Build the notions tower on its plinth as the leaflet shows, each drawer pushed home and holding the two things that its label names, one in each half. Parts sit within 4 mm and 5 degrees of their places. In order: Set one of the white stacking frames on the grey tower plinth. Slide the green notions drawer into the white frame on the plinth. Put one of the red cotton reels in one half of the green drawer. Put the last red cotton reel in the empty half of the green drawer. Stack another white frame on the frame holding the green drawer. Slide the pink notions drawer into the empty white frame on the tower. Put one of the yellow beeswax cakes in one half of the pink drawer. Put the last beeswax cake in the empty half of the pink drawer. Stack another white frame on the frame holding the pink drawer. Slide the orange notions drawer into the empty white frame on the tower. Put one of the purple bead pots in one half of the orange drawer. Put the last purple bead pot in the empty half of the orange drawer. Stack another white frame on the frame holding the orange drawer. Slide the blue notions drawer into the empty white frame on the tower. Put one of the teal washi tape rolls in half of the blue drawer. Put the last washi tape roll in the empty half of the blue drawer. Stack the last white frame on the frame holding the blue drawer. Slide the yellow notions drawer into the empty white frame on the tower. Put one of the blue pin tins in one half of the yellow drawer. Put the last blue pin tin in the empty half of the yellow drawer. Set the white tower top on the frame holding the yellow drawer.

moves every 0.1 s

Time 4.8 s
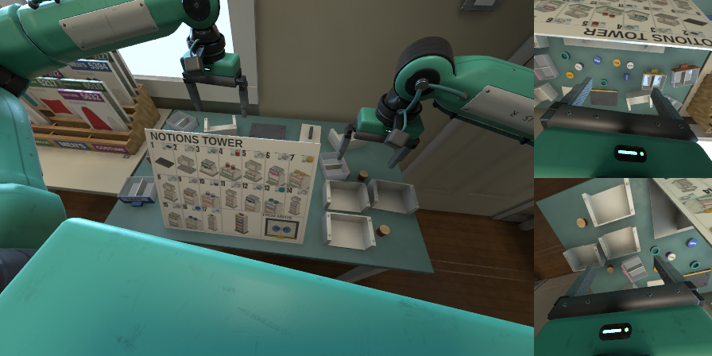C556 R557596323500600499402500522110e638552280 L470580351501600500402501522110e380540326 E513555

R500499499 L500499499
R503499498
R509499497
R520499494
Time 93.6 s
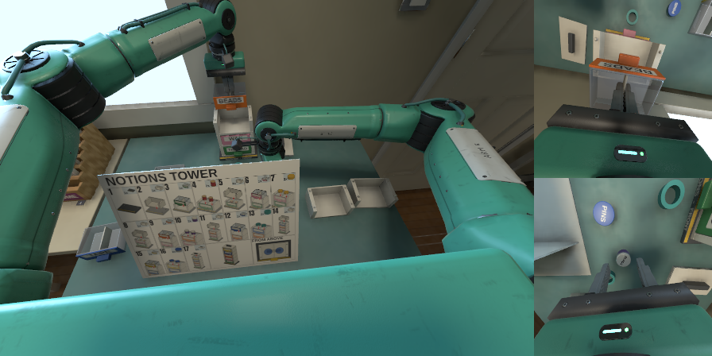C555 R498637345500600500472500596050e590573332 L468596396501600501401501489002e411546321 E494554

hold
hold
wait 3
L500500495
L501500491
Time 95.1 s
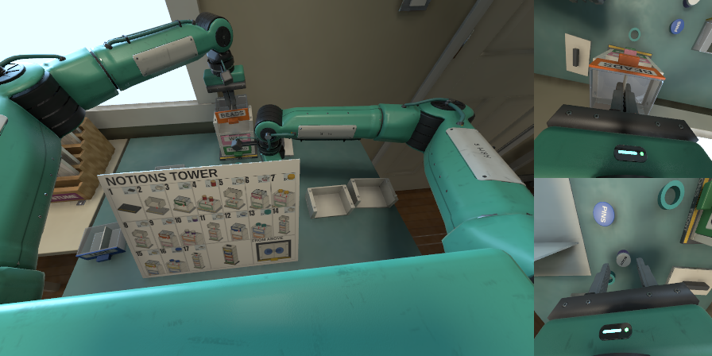C555 R498637345500600500472500596050e590573332 L470601386508600501401508488002e400550318 E494554

L497502499
L497501499
L498501498500500502500
L500502498499500505500
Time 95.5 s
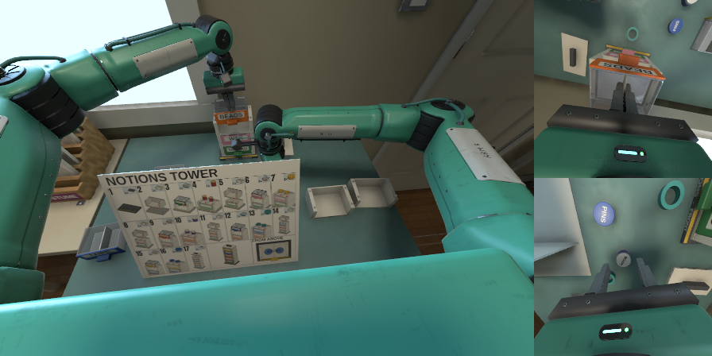C555 R498637345500600500472500596050e591573332 L469602385506600501401506488002e400550318 E494554

L501503499499500505500
L501503500500500504500
L500501499
hold
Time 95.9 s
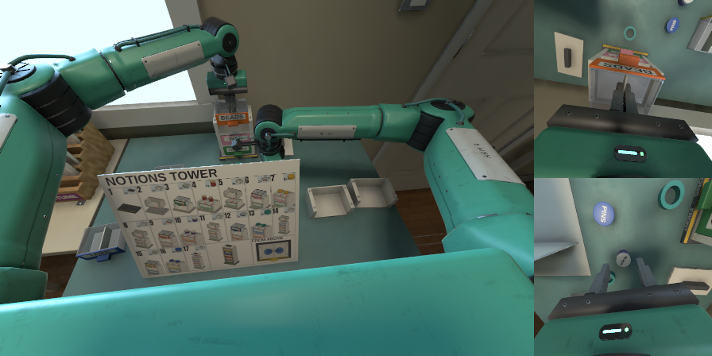C555 R498637345500600500472500596050e590573332 L470604385501600500401501488002e403550319 E494554

hold
hold
L500503499
L501508500
R500503500 L500513500
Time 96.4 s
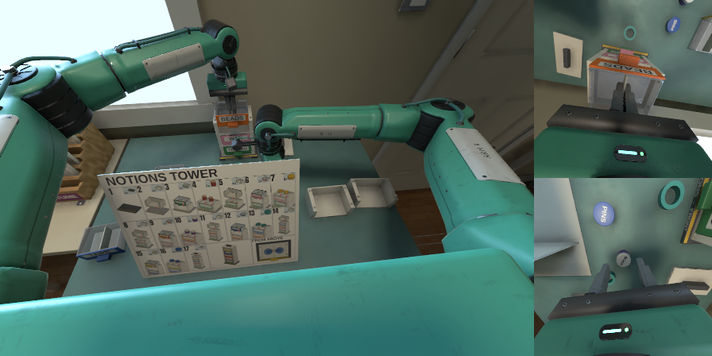C555 R498637345500600500472500596050e590573332 L470606386501600500401501488002e403551319 E494554

R500507500 L500515499
R500512500499500499500 L500513499
R500516500 L499510500
R500516499 L499507500
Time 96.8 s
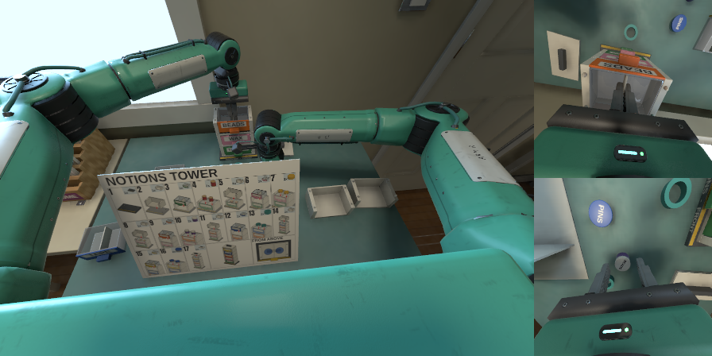C555 R498643346501600499473501596050e589576332 L470612386501600500401501488002e403554319 E494554

R501513499 L500503500
R500508499 L500500501
R500504499
R500501499
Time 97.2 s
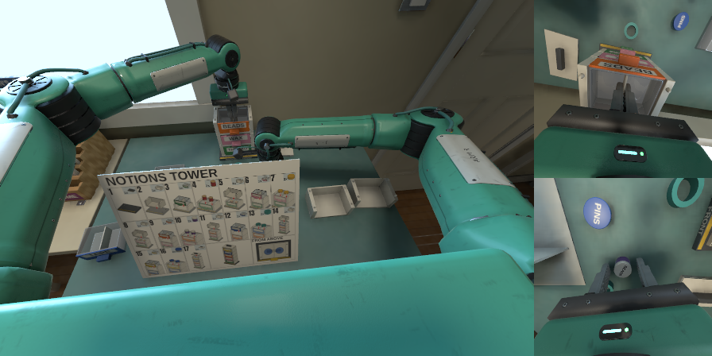C555 R498647346501600499472501596050e589578332 L470613387501600500401501488002e403555319 E494554

hold
hold
R500499499500501500475 L500499499500500500514
hold
hold
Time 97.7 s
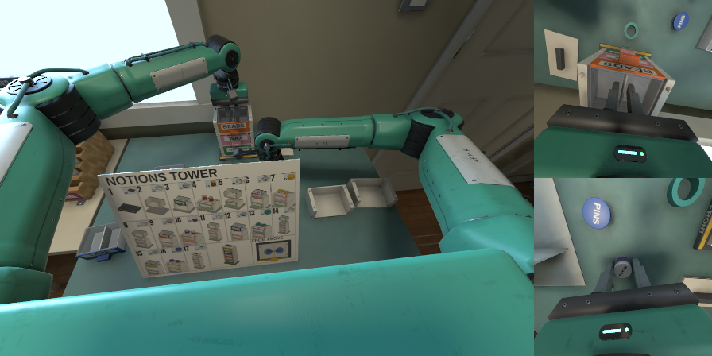C555 R498647346501600499473501596029e589578332 L470613387501600500401501488016e403555319 E494554

L500499499
hold
hold
L500494499
L500485498e503490501
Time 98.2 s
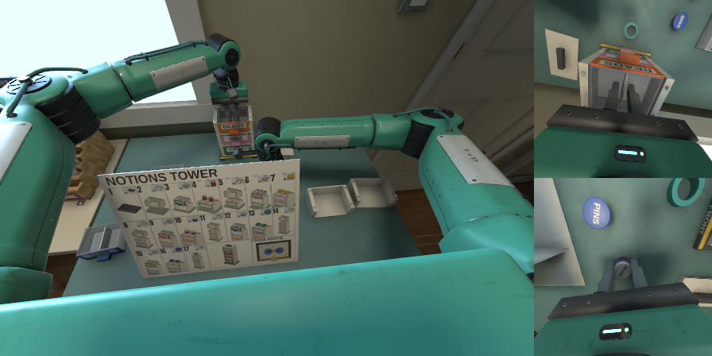C555 R498647346501600499473501596029e589578332 L470612387501600500401501488016e403555319 E494554

L499470497
L497460494500498500534
L492462483498494500500
L485473471497490500500
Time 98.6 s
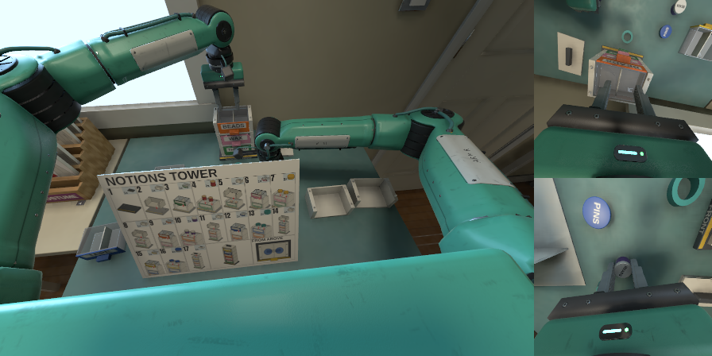C555 R498647346501600499473501596029e589578332 L467596382501600499402501482050e400547318 E494554

L479496458495484499500e465498485
L475519450494480498500
L474535448494479497500
L475544449494479497500
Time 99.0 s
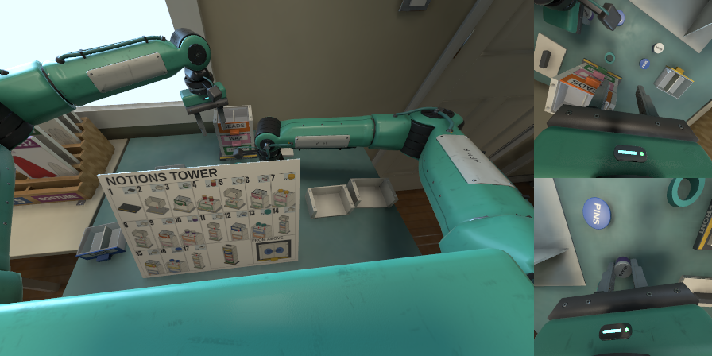C555 R498647346501600499473501596029e589578332 L458603363505600493409501458050e382550309 E494554

R500497499 L477548451494480497500
R501494499 L478549453495482497500e466524473
R502487498 L480546457496485498500
R503479497 L482541462497488498500
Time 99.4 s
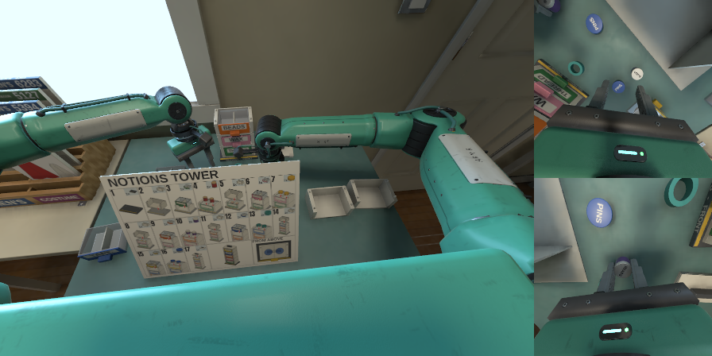C555 R499644345501600499473501596029e590577332 L447628341512598487426501433050e366562296 E494554

R504471498500502500500 L488532473498492498500
R503465499500503500500 L493521483499495499500
R499462506500503500500 L497512491499498500500
R495461514500504500500 L499506496
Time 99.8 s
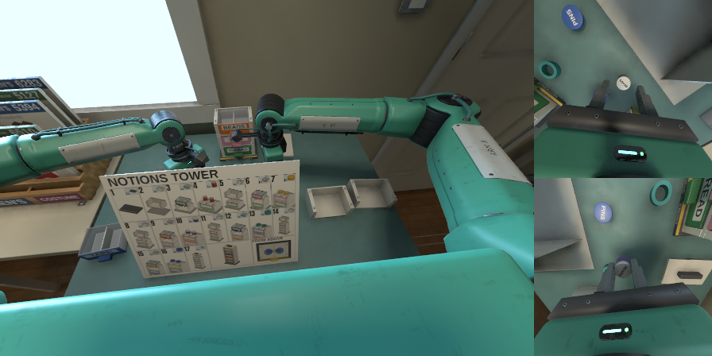C555 R499629347500600500477501597029e591570333 L444637335515598487430501428050e360567290 E494554

R491461520500504500500
R488462523500504500500
R486462525500504500500
R485463526500504500500
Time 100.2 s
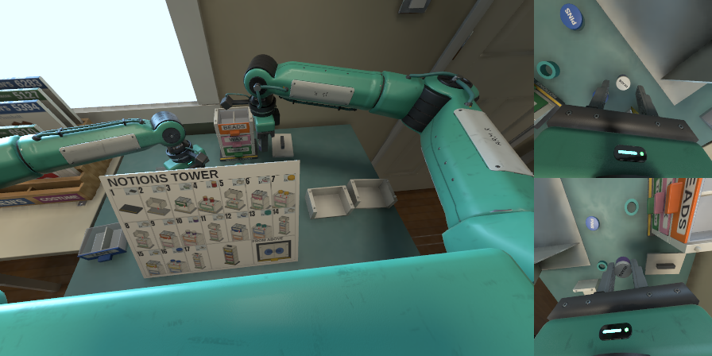C555 R493612358501600499484501599029e585562336 L444637335515598486430501428050e360568290 E494554

R484465528501503500500
R483466528501503501500
R482472528
R483479527500502500500
